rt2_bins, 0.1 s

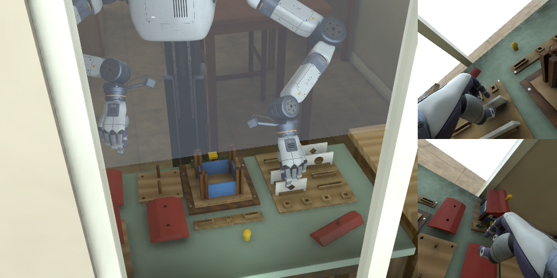R 548 -108 200, 0 0 -100, 100 0 0, 11, tips 15 28 125, 15 65 125, 6 43 74, -10 40 66, -21 39 59. L 515 375 56, 0 0 -100, -97 -24 0, 11, tips 15 -29 124, 16 -66 125, 7 -43 74, -10 -40 66, -21 -39 60. Base. Camera 1729 257 1066, -81 -8 -57, -6 100 -4

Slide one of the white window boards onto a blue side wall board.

0 128 128 128 128 128 128 226 128 128 128 128 128 128 128 128 128 128 128 128 128 128 128 128 128 127 128 128 128 240 128 128 128 128 129 128 128 128 128 128 128 128 128 128 128 128 128 128
